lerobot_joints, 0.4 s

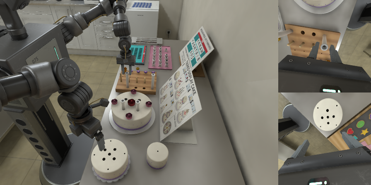R joints 131 40 -121 126 -70 23 -73, 432 -282 1044, 0 0 -100, 91 -42 0, 110. L joints 119 40 -124 126 -66 9 82, 435 281 953, 0 0 -100, -100 0 0, 36. Torso joints 710. Base. Camera 670 -595 1579, -13 74 -66, 98 17 0
{"right_j1.pos": 131.1, "right_j2.pos": 40.2, "right_j3.pos": -120.9, "right_j4.pos": 126.1, "right_j5.pos": -70.1, "right_j6.pos": 23.1, "right_j7.pos": -73.4, "right_grip.pos": 100, "left_j1.pos": 118.7, "left_j2.pos": 39.9, "left_j3.pos": -123.9, "left_j4.pos": 126.3, "left_j5.pos": -65.7, "left_j6.pos": 9.3, "left_j7.pos": 81.9, "left_grip.pos": 32, "t1.pos": 709.9, "forward.pos": 0.0, "left.pos": 0.0, "turn_left.pos": 0.0}

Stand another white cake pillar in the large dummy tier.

{"right_j1.pos": 131.1, "right_j2.pos": 40.2, "right_j3.pos": -120.9, "right_j4.pos": 126.2, "right_j5.pos": -70.1, "right_j6.pos": 23.1, "right_j7.pos": -73.3, "right_grip.pos": 100, "left_j1.pos": 117.1, "left_j2.pos": 39.4, "left_j3.pos": -125.5, "left_j4.pos": 125.9, "left_j5.pos": -64.0, "left_j6.pos": 6.9, "left_j7.pos": 81.7, "left_grip.pos": 32, "t1.pos": 710.0, "forward.pos": 0.1, "left.pos": 0.0, "turn_left.pos": 0.0}
